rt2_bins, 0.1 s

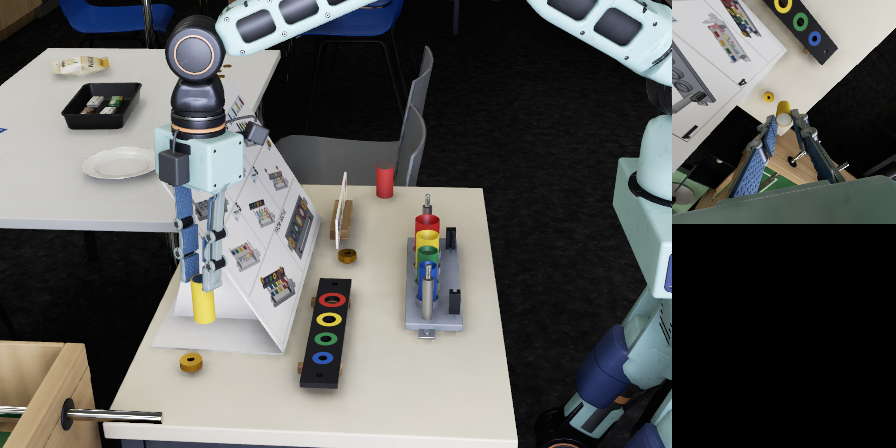R 665 180 974, 5 7 -100, -83 55 -1, 27. Base. Camera 408 1173 1548, 8 -89 -45, -100 -8 -2

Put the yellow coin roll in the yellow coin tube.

0 112 119 128 129 127 133 222 128 128 128
